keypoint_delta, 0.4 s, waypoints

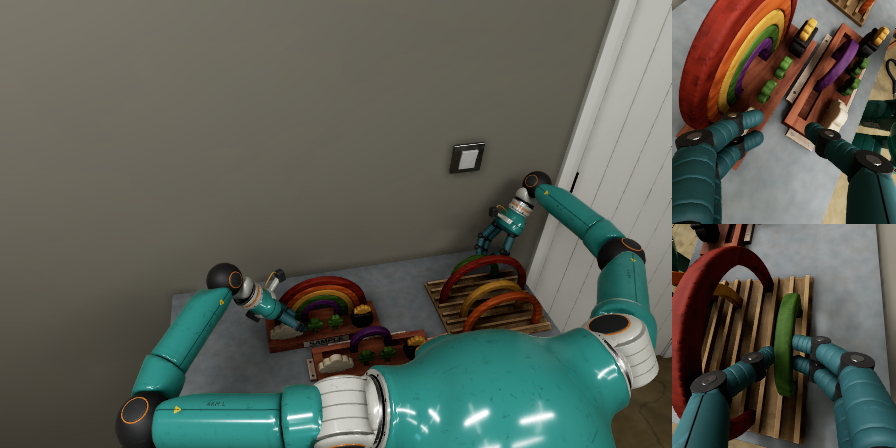R 408 924 1001, -51 79 -34, -34 18 92, 12, tips 0 -15 145, 12 14 146, -12 14 146. L -103 902 755, 55 81 21, 63 -23 -75, 40, tips 0 29 146, 12 -28 147, -12 -28 147. Base. Camera 1016, 0 63 78, 100 1 0

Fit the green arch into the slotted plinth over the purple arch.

R499445498496502512504498491t500530482i500477489m500475487 L500500500503499496497501503t500500500i500500500m500500500 B500500500
